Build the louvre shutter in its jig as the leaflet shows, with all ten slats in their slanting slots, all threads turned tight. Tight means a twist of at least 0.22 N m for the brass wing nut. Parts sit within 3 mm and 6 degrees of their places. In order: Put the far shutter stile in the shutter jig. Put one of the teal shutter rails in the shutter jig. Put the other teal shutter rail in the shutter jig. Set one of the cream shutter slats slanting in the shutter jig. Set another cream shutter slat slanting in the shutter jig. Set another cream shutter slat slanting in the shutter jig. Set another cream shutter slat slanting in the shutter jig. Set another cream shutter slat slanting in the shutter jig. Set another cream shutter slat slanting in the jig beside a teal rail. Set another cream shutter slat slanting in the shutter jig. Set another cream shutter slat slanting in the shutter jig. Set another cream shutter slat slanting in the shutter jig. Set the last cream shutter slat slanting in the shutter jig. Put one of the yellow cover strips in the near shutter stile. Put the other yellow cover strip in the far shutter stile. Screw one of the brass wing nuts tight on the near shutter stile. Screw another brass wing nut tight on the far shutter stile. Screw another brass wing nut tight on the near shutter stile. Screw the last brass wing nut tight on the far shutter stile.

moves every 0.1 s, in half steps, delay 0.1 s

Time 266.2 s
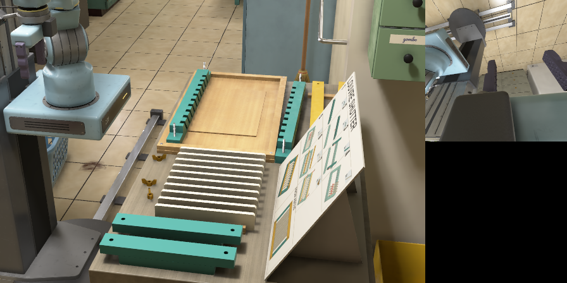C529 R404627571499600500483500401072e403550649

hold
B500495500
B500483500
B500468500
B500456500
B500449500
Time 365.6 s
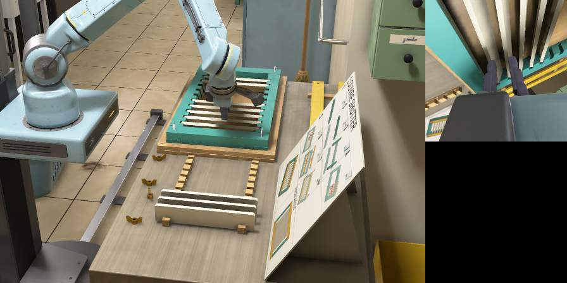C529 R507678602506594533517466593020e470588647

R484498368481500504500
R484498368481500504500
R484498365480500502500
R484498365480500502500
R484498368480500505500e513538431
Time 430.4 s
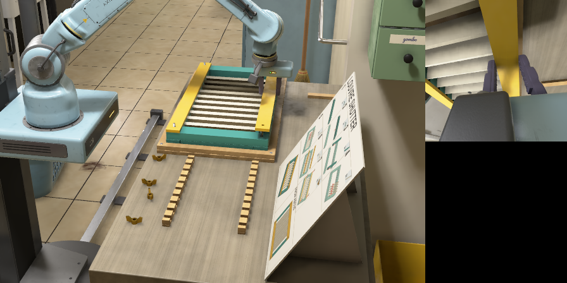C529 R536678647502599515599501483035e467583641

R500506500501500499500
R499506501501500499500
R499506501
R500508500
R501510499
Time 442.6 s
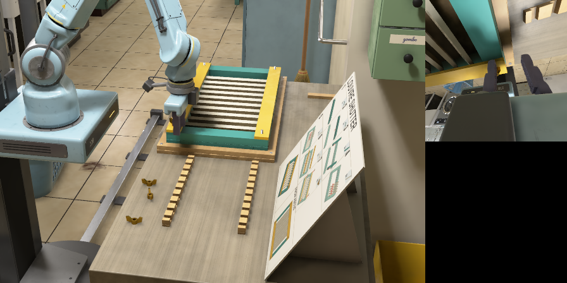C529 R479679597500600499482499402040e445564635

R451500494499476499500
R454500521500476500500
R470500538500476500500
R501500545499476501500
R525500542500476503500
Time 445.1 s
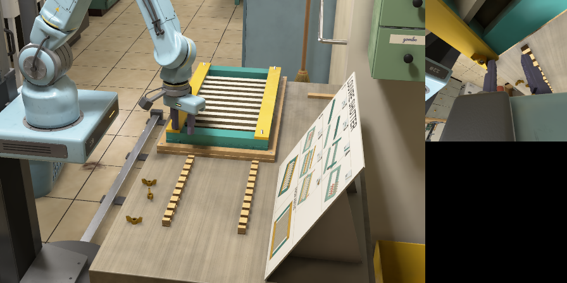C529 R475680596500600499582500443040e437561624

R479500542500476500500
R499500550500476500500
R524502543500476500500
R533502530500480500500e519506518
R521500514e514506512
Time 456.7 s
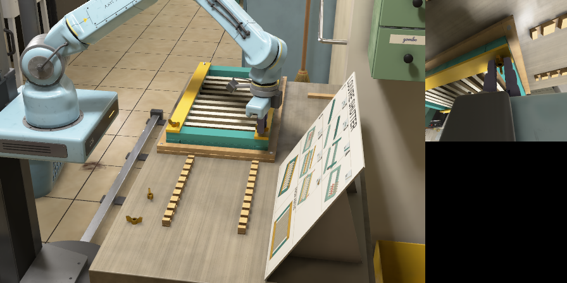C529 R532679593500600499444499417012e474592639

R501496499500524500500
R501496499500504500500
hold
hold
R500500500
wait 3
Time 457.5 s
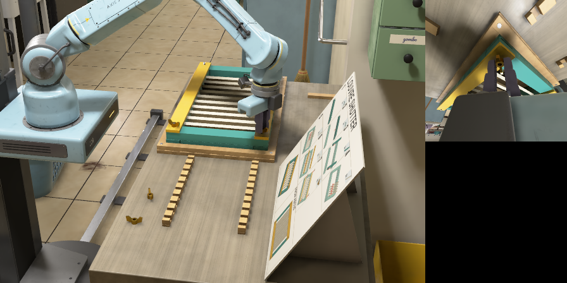C529 R532679593500600499429499430012e474593640

R500500500500500500527
hold
hold
hold
hold
hold
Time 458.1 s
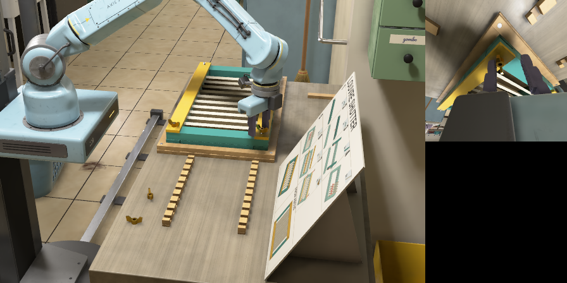C529 R532679593500600499429500430040e474593640

R503500500
R510502499
R514504492500496500500
R511502471500486500500
R497500459500478500500
R476500465500476500500
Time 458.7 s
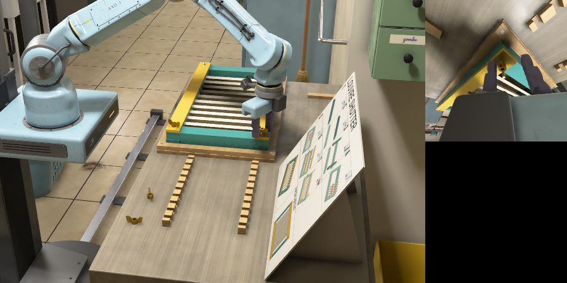C529 R534679589500600499434499425040e475595635

R458500481499476499500
R453500505500478500500
R463500531499476501500
R484500548499476501500
R508500547500476500500
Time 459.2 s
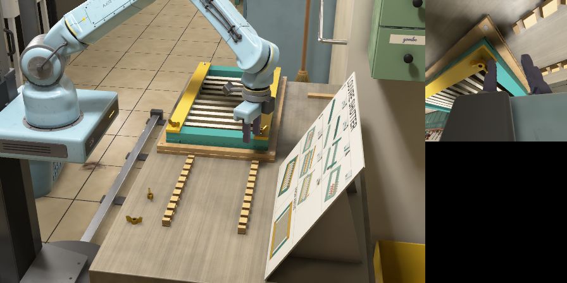C529 R525680590500600499452499412040e470587637

R534500531500476500500
R550500513501476501500
R551500488501476501500
R540500466500476500500
R512500454499476499500
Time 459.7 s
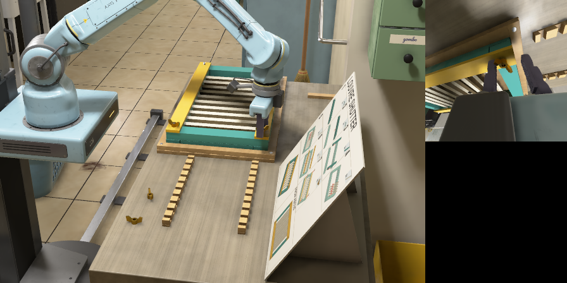C529 R535680593499600499474499404040e474593633

R485500457500476497500
R462500470501476499500
R451500494500476500500e476466500
R454500521499476501500
R470500538499476501500
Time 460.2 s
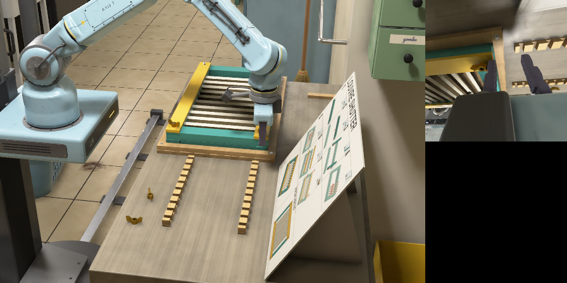C529 R528680586500600499496499400040e469587629

R500500547500476500500
R525500542500478500500
R546500526500478500500
R552500503501476501500
R546502479501476501500
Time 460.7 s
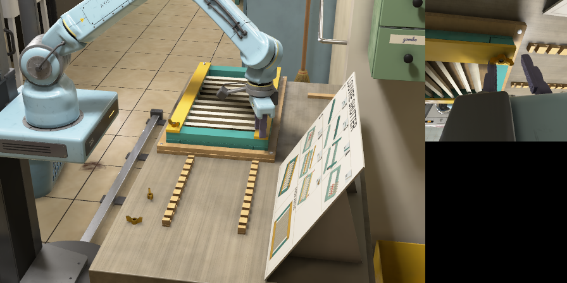C529 R532680595500600499519499402040e471589631

R523500460500476500500
R495500453500476497500
R472500458499476499500
R454500480500476500500
R452498504500476500500
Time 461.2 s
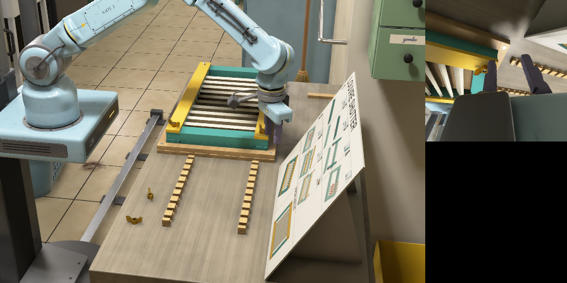C529 R533680586500600499541499409040e470589623

R464500528500476500500
R487500545500476500500
R514500550500476500500
R535500538500478500500
R550502519501476501500
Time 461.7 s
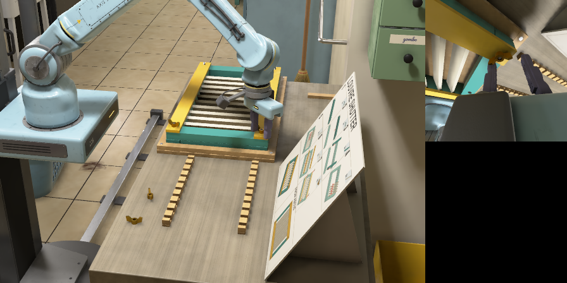C529 R529680594500600499560499420040e467585626

R548502496501476501500
R531500466500478500500
R509498454500476500500e505516473
R482500454500476500500
R462500467500476500500
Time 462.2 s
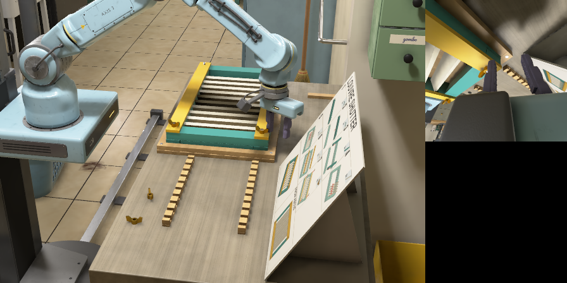C529 R536680589499600499577500436040e470590621

R452500490499478499500
R458500517500476500500
R476500542500476500500
R500500550500476500500
R524500546500476500500
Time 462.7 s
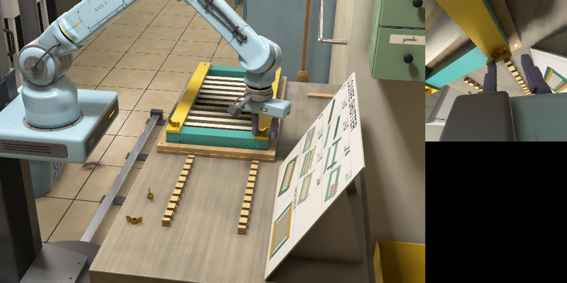C529 R528680591500600499589499455040e465584621

R534500531501480501500
hold
R507502505
hold
hold
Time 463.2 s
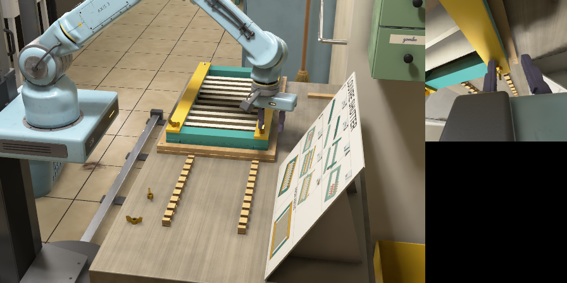C529 R532680597500600499594500466040e467586622

R490500493500500500483
R482500487500500500478
R485498481
R492500480500500500469
R498500486
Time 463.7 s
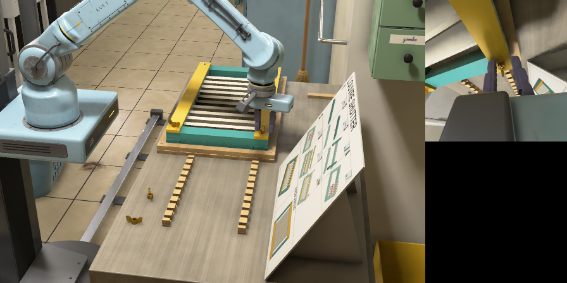C529 R530680594500600499594500466014e466585620

R499500493
hold
R500500494499506499500
R500500494499538499500
R500500497500576500500
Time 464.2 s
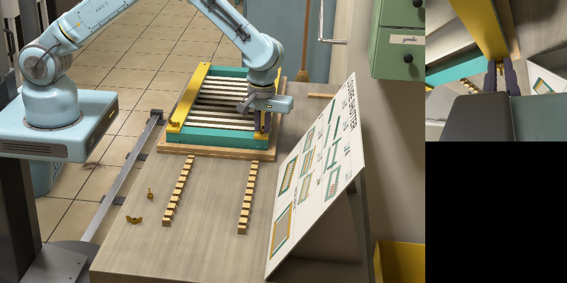C529 R530680594500600500592500461012e466585621

R501500499499600501500
R501500499499614501500e518512546
R500500497499618501500
R500500497500614500500
R500500497500602500500
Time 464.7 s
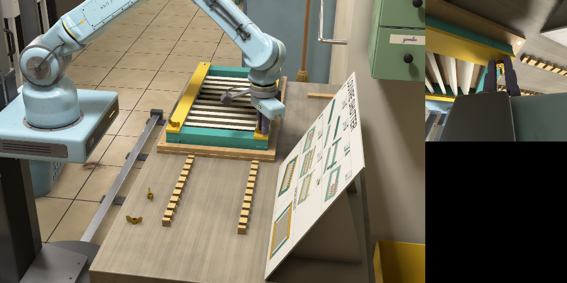C529 R531680594501600499519499402012e470588631

R499500499500586503500
R499500499500558503500e513516526
R500500500500538500500
R500500500500530500500
R500500500500528500500
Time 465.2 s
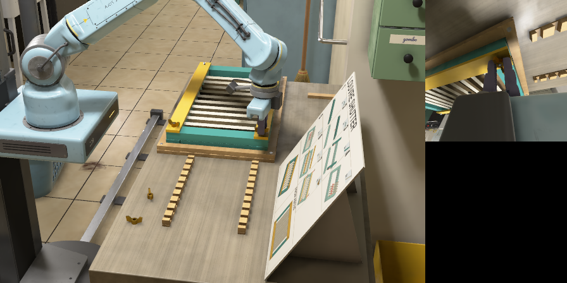C529 R532680593501600499460499408012e473591637

R500500500500526500500
R500500500501530501500
R503500500501548501500
R503500500500568500500
R501500499500578500500
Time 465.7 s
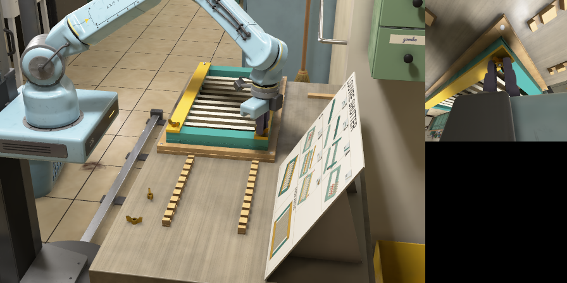C529 R532680593500600499430499429012e474593640

R501500499501576499500
R501500499501558499500
R500500500500494500500
hold
hold
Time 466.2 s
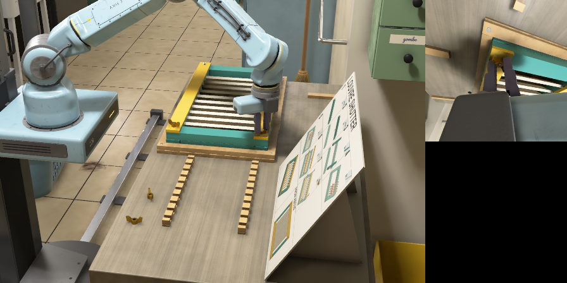C529 R532680592500600499410499457012e476595642

hold
hold
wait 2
R499500501500498500510
hold
R500500500
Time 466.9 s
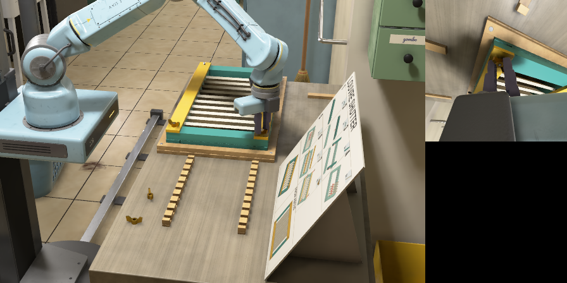C529 R532680592500600499410500456018e475595642

hold
R500488500
R503470500
R496468496500502500500
R479486484500504500503
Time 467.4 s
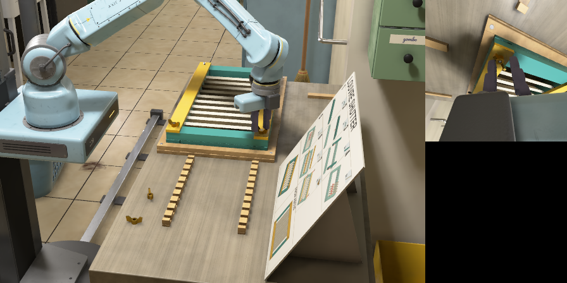C529 R532676592500600499410500456022e474593642

R457504466500504500500
R434510446500506500500
R418514435500508500500
R411514430500510500500e483478467
R408516430501510501500
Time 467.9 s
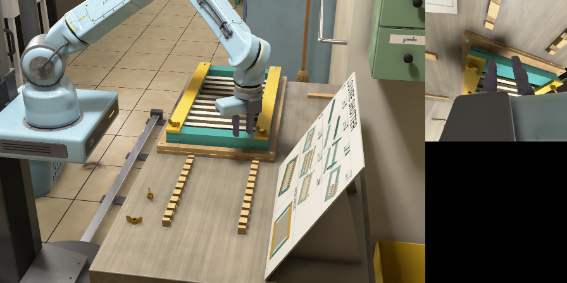C529 R519677582500600499408500460025e470587637

R407516428501510501500
R405514424500510500500
R407514426499510501500
R407516428499510501500
R405516427500512500500
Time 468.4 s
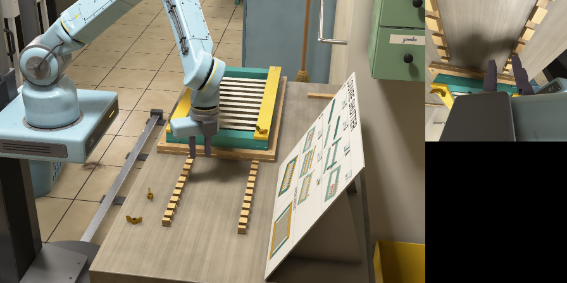C529 R490682560499600499405499470025e464582620

R411514430500510500500
R413512433501510501500e482504443
R433516448
R459524467499504501500
R481522485
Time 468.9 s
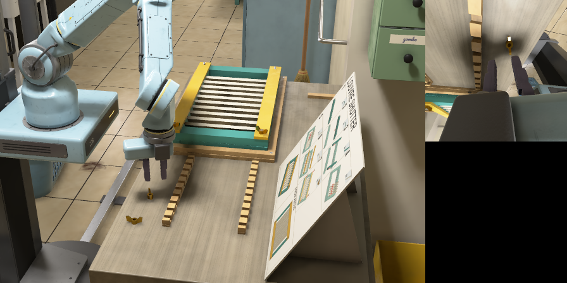C529 R468686543499600500402499478025e460583606

R493512495
hold
hold
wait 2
R500512500
R499524501
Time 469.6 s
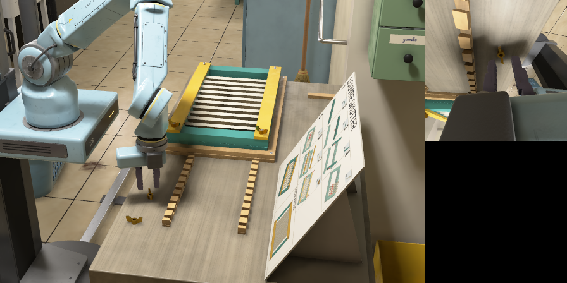C529 R466688542499600499402499479025e460584605

R499528501
R499522501
R497516500
R496510498
hold
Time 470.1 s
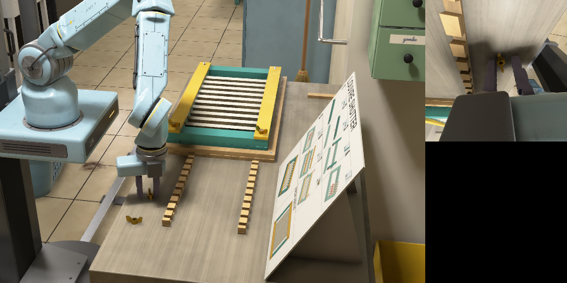C529 R466694542499600499402499479025e461587603

hold
R501500501500500500475
hold
R500500500
hold
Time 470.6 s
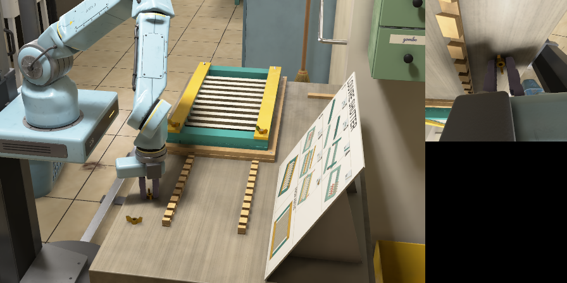C529 R466695542499600499402499479013e461587603

hold
hold
hold
hold
R500480500
R500458503
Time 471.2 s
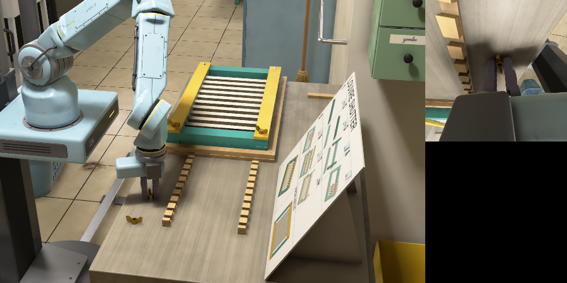C529 R466694542499600500402499479012e461586603

R501436513500496500500
R505428528500490500500
R510440567500480500500
R514464601500468500500e473448577
R518480620501462501500e473454582
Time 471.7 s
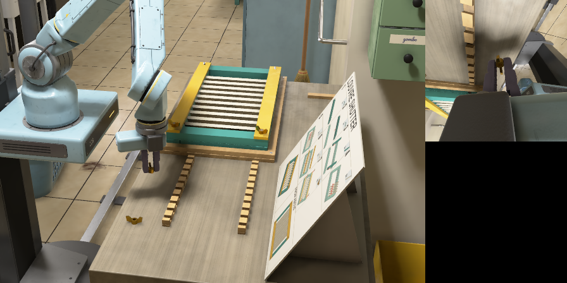C529 R467679553499600499405499468012e454573617

R519486624501462501500e469458578
R518488622503462500500e466462572
R519488624501462499500
R519488621500462500500
R519488621501462501500
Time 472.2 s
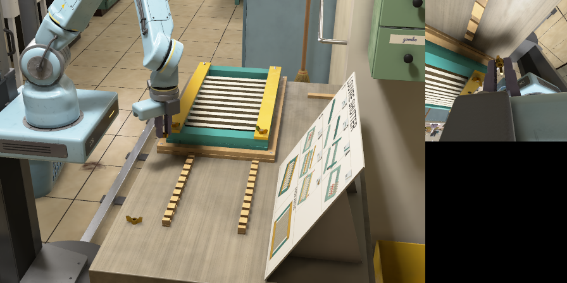C529 R473675586500600499423499436012e444563638

R519488621501464501500
R518488620500462500500
R518488620500462500500
R519488624501462499500
R519488621503462500500e471492548
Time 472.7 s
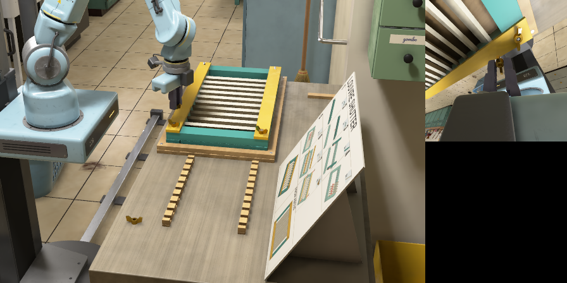C529 R479671620500600499451499413012e433558652

R518488620501462501500
R519488621500462500500
R519486621501462499500
R518486620501464499500
R519488621500462500500
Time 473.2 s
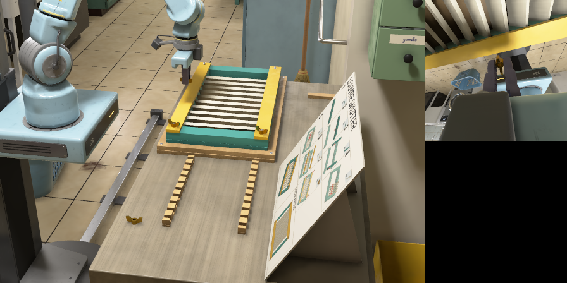C529 R484668653500600500485500401012e427558664

R519488624500462500500
R521488623500462500500
R519488621501462499500e501518548
R519488621501462499500
R518488620500462500500
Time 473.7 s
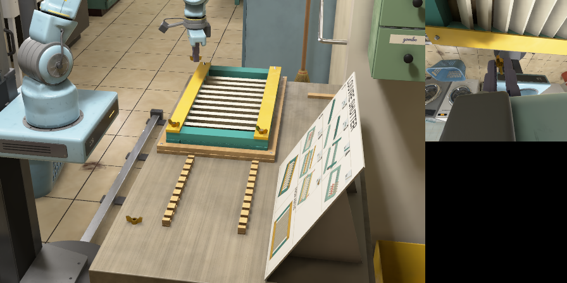C529 R490664687500600499522499402012e427562676

R518494614500464500500
R513520591503472500500
R509544563503482500500
R506552530500492500500
R502546509
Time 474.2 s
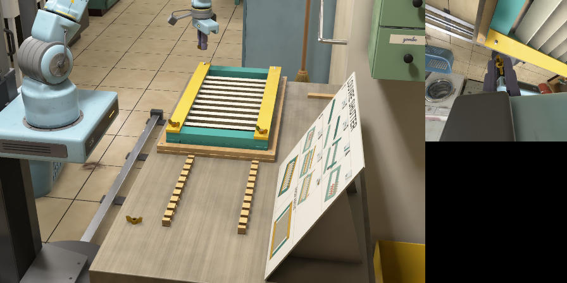C529 R493669711500600500546500411012e433570687

R501528499
R500510497
hold
hold
hold
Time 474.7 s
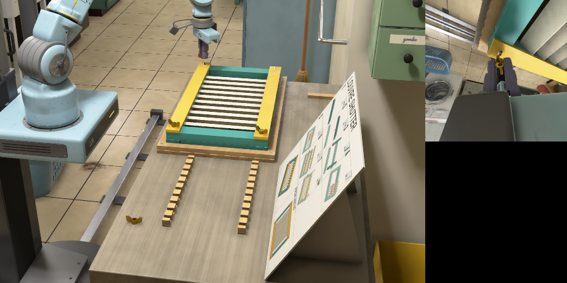C529 R494674712500600499546500411012e434571688

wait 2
R503506500501500501500
R506514500
R506516500501500501500
R500512500
R499510499
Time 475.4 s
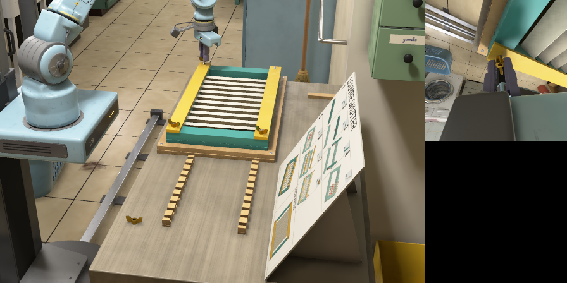C529 R494677712499600500546501411012e436573688

R500510500500504500500
R503508500499532499500e494510520
R506506500499566499500e485512533
R504502502499592499500
R506502500500606500500
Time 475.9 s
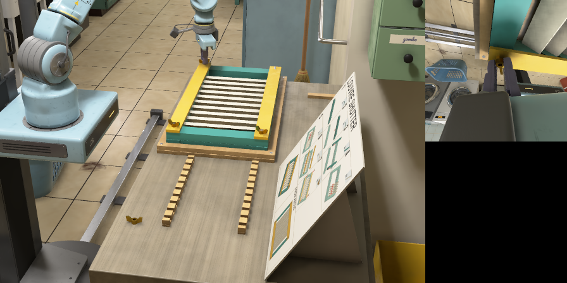C529 R495679712500600500504500400012e434575694

R507502499500614500500
R506500497500608500500
R504498499500568500500
R501494499500524500500
hold
